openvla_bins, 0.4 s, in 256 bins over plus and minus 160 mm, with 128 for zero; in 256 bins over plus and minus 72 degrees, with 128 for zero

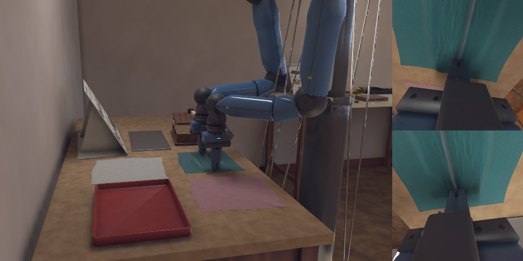R 26 82 1516, -1 97 24, -97 5 -24, 4. L 70 125 1347, -1 97 24, 97 -5 24, 2. Base. Camera 460, 1 -97 -24

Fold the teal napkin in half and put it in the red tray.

128 110 123 128 128 128 0 128 110 124 128 128 128 11 128 128 128
